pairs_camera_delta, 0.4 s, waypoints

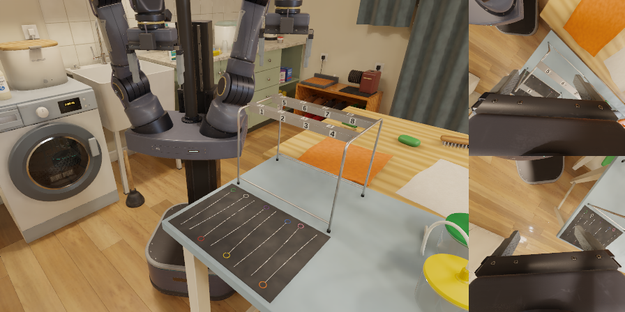R -198 -202 762, 0 87 49, 99 7 -12, 110. L 136 -260 808, 0 87 49, 99 7 -12, 110. Camera 497, 0 -87 -49

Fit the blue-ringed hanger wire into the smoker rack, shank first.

R: position x=+0 y=-7 z=-4 | L: position x=+0 y=-7 z=-4
